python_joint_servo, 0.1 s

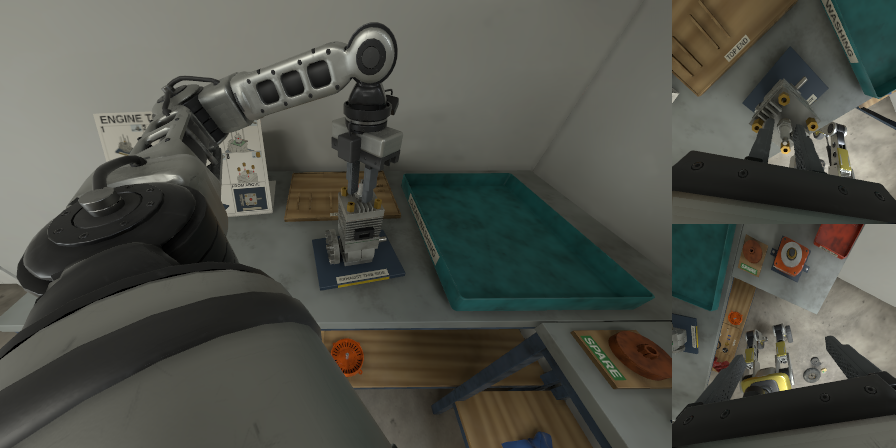R joints 157 40 -119 93 -41 106 -133, 346 -208 421, 0 0 -100, 0 -100 0, 110. L joints 92 77 -72 121 101 -107 50, 343 325 204, 0 0 -100, 8 -100 0, 28. Torso joints 363. Base. Head 53 42. Camera 90 67 443, 45 59 -67, 80 -60 0
right.servo_j([2.744, 0.696, -2.085, 1.632, -0.713, 1.854, -2.316])
right.gripper.move(0.110)
left.servo_j([1.600, 1.339, -1.252, 2.106, 1.759, -1.864, 0.872])
left.gripper.move(0.028)
torso.move(0.363)
base.move(0.000, 0.000, 0.000)
head.move(0.924, 0.734)

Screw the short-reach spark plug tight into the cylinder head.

left.servo_j([1.591, 1.338, -1.243, 2.107, 1.758, -1.866, 1.344])
